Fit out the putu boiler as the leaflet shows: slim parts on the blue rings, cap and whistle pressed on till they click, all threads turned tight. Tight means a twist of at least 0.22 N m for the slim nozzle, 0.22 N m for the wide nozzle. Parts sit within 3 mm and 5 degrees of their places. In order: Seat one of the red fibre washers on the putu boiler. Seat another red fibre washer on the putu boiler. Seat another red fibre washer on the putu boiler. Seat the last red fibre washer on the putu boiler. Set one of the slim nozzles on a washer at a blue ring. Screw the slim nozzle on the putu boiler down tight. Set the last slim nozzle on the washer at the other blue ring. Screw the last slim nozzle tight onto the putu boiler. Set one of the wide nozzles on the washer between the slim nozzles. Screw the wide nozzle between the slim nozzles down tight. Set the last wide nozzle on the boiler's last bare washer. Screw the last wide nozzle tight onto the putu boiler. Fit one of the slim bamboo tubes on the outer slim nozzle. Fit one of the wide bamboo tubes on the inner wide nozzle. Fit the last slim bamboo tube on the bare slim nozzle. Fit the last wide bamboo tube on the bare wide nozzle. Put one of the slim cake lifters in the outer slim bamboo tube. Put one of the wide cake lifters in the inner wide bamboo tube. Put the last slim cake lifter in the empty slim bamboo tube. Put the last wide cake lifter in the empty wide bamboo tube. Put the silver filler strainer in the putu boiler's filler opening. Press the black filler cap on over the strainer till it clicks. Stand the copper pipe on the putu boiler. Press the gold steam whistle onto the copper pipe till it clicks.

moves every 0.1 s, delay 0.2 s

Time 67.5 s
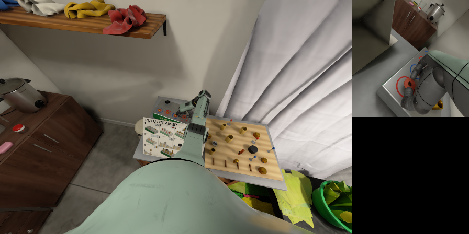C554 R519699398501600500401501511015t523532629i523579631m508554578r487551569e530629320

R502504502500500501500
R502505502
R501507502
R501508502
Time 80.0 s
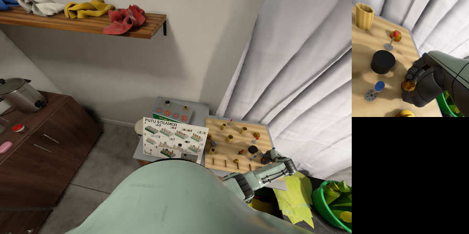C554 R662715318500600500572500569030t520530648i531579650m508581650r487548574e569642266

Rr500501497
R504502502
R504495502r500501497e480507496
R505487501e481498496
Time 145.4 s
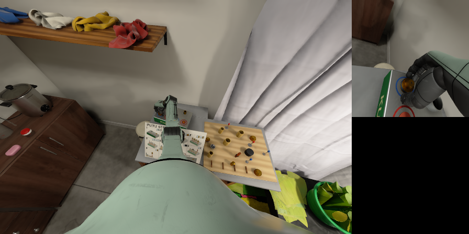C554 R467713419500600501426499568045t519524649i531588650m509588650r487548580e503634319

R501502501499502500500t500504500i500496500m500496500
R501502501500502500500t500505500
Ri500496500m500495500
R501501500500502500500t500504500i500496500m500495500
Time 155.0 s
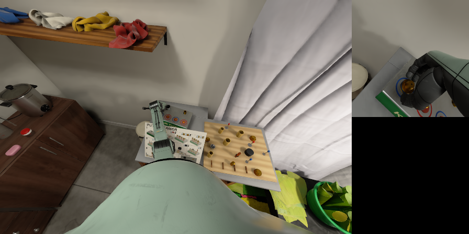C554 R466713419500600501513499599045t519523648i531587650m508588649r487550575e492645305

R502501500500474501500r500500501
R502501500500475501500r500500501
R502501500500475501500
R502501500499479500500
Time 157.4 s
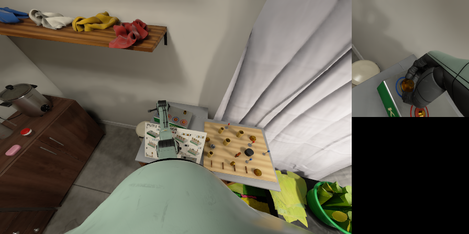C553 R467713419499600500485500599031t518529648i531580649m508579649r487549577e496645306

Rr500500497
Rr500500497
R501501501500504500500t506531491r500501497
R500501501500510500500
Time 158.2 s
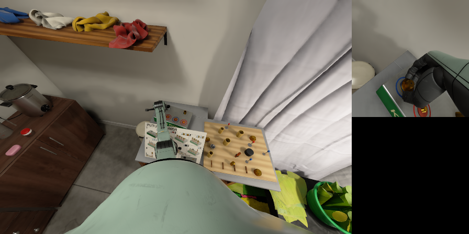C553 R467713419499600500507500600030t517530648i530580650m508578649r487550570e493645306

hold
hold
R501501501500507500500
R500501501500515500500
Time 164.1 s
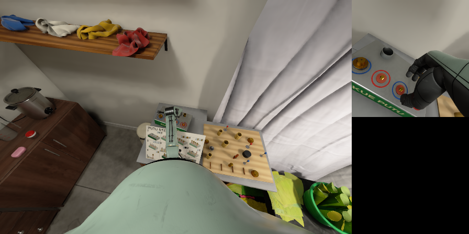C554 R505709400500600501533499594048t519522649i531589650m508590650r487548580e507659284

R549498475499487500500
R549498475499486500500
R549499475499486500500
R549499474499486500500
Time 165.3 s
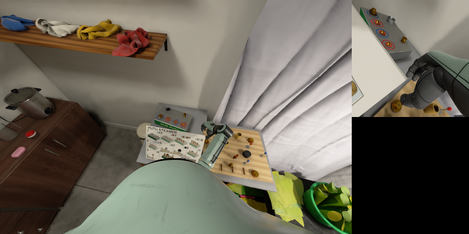C553 R565716367499600500473500596048t519522649i531589650m508590650r487548580e530660273

R511531494500497500500
R508523497500498499500
R506514499
hold
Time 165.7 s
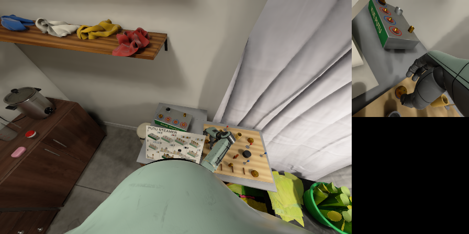C554 R570729364499600500468499595048t519522649i531589650m508590650r487548580e534659274

hold
hold
hold
hold
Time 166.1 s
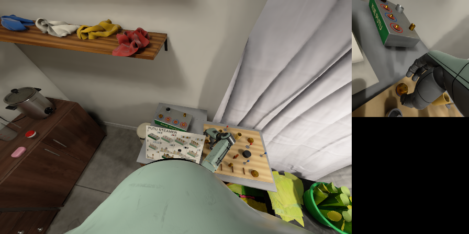C554 R570730364500600500468500595048t519522649i531589650m508590650r487548580e534659274

hold
R502504502
R502505502
R502504502
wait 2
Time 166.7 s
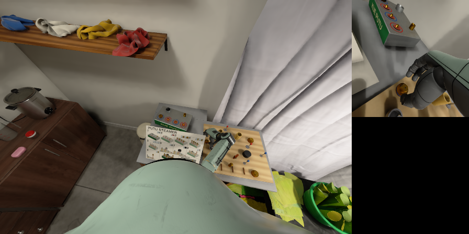C554 R570731364500600500468500595048t519522649i531589650m508590650r487548580e534658274

R502504501
R502510501
R502516501
R502519501
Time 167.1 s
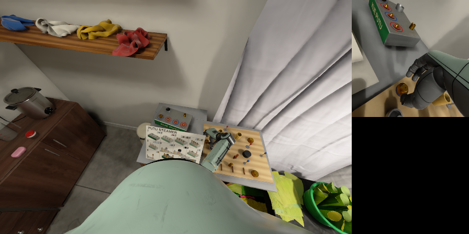C553 R571732364500600500468500595048t519522649i531589650m508590650r487548580e535658275

R502519502
R502515502
R502511501
hold
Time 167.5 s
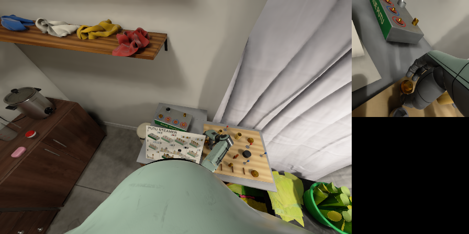C554 R570739364500600500468500595048t519522649i531589650m508590650r487548580e536657276

hold
R502503501
hold
Rt500502500i500498500m500499500
Rt500505500i500494500m500495500
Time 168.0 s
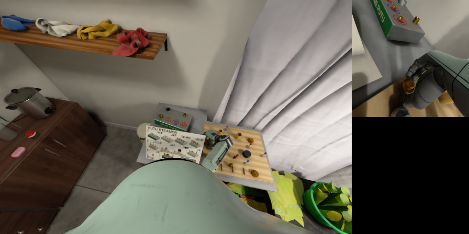C554 R571740364500600500468500595048t519523649i531589650m508590650r487548580e536657276

hold
Rt500505500i500494500m500495500
Rt500504500i500494500m500495500
Rt500504500i500494500m500495500
Rt500504500i499497500m500495500
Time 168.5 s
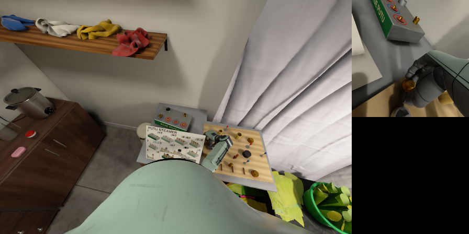C554 R571740364500600500468500595035t520528649i531582650m508584650r487548580e536657276

Rt500501500m501500500
Rt501508499i499495499m500498499r500500498
R502504501t501515497i499492498m500494498r500500496
R502503501t502520495i499489497m499491497
R502497501r500500496
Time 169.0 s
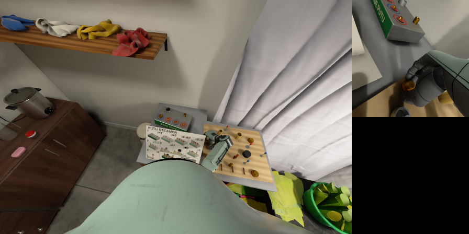C554 R571740364500600500468500595032t520530649i531579650m508581650r487548578e536657277

R501489502t502520495i499488497m500490497r500500497
R498479503500499500500r500500497
R495470505500498500500i498488497r500500497
R491463508499496501500r500501497
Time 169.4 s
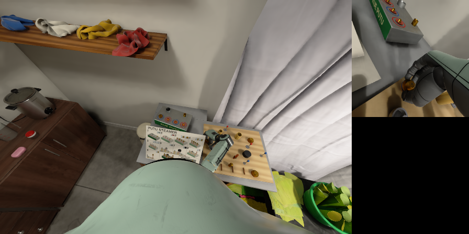C554 R570733364500600501468500595030t520530649i532578650m508581650r487548574e534658275

R486459511499495501500
R482460515500494500500r500501497
R476466517500492501500
R469476522499490501500
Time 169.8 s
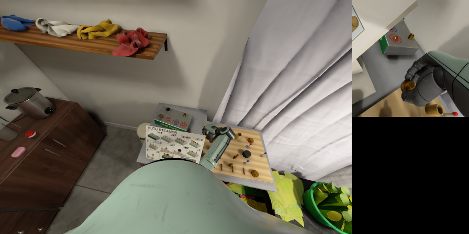C554 R563715369501600500461500592030t520530649i531578650m508580650r487549571e532659275

R463485526499488501500r500501498
R458493528500487501500
R457500528500487501500
R457505528500487501500
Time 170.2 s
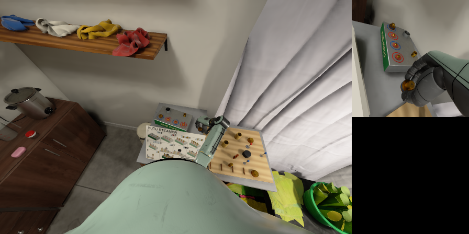C554 R547707379500600500446500584030t520530649i531578650m508580650r487550568e530656283

R456508528501487500500
R456512527501487500500
R457515526500487501500
R458515526500487501500
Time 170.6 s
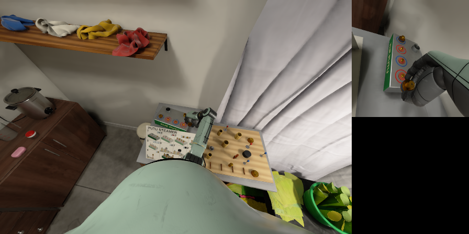C554 R526710391500600499430501571030t520530649i531578650m508580650r487551568e526652293

R460515525501488501500
R466514521501490501500
R472512517501492500500
R481509512501494500500
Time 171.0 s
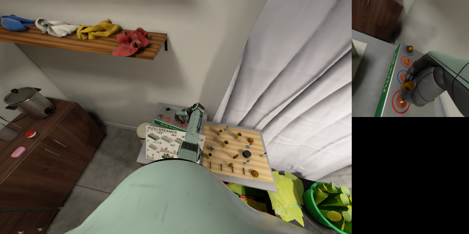C554 R508716400500600499418500557030t520530649i531578650m508580650r487551568e522644306

R489506508501496500500
R496504505
hold
R502501501500500501500
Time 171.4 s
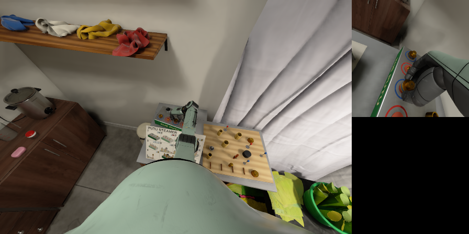C554 R502718404500600500415501552030t520530649i531578650m508580650r487551568e520640312

hold
R501502502
R501503503
R501505503
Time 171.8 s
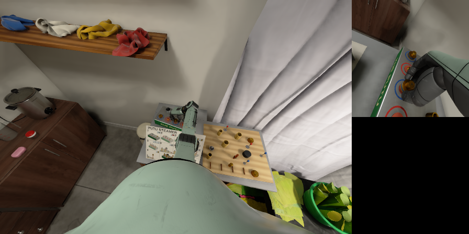C554 R502718404500600500415500552030t520530649i531578650m508580650r487551568e520640312

R501507502
R501507502
R501507502
R502507501
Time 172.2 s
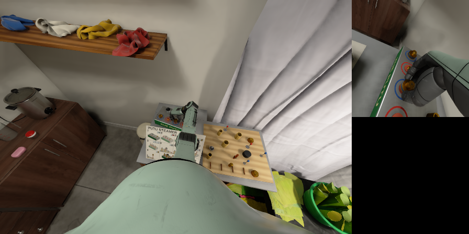C554 R501720405500600500415500552030t520530649i531578650m508580650r487551568e520639313

hold
R501504502
hold
hold
R502504502500504500500t502519495i499490497m499492497r500501500
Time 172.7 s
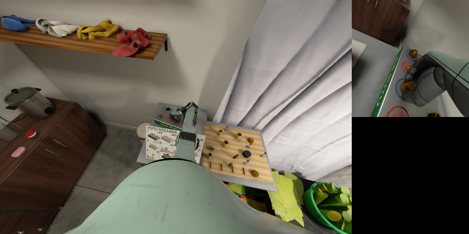C553 R501721405500600500415500552030t520530649i531578650m508580650r487551568e521638314

R502504502500510500500
R501504502500517500500t502518495i499491497
R501504501500523500500t502518496i498492498m499493498
R502503501501527500500t502518496
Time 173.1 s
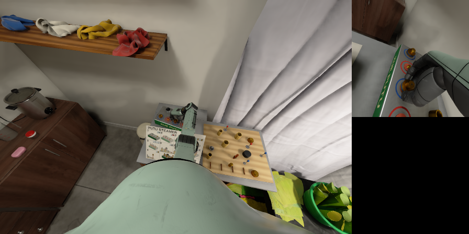C553 R502721405499600500423500564030t520529649i532577650m508580649r487552567e519643308

R501503501501528500500
R501503501500528500500
R501503502500527500500
R501503502500526500500
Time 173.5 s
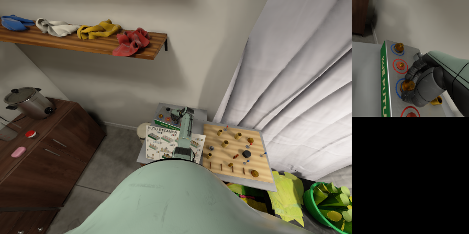C553 R502721405499600500456500590030t520530649i531578650m507580650r487552567e514652296

R502503501501526500500
R502503501501526500500
R501503501500526499500
R501503501500526499500
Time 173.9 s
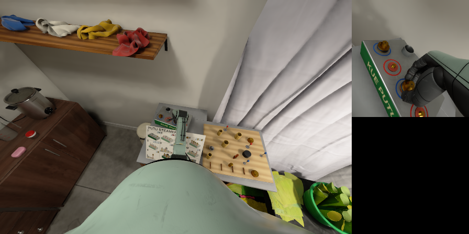C553 R502721405499600501494499600030t520529649i531578650m507579650r487552567e510656290

R502503501500525500500
R502503501500525500500
R501503501500526499500
R501503501500527499500
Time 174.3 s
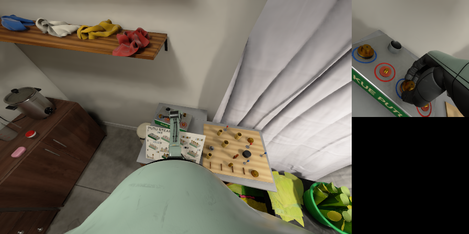C553 R502721405499600501532500595030t520529649i531578650m507580650r487552567e505656290

R501502501500528500500
R501502500500530500500
R501502500499532500500
R501502501499531500500
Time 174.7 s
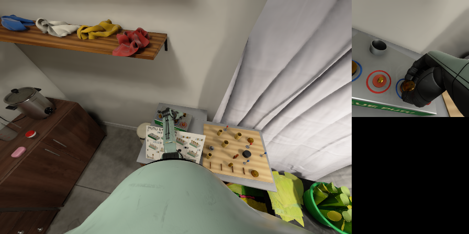C553 R502721405499600501565499576030t519530649i531578650m507580650r487552567e502654293

R501502500499527499500
R501502500500524499500
R501502500500522500500
R501502500499521500500
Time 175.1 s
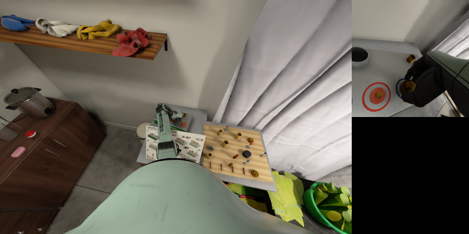C553 R502721405500600501591499541030t519530649i531578650m507580650r487552567e497647305

R501502500499513500500
hold
R501502500500501500500
hold
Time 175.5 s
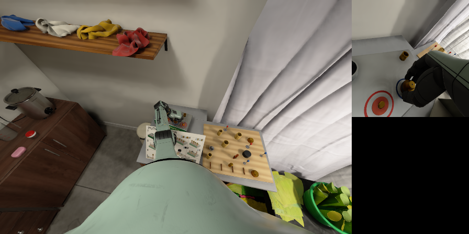C554 R502721405501600501598499519030t518530649i531578650m507580650r487552567e493637315

hold
Rt503514497i499493498m500494498
R500502500500499500500t501505499i500498499m500498499
R500502500500498500500t500499500i500501500m500501500
R500502500500497501500
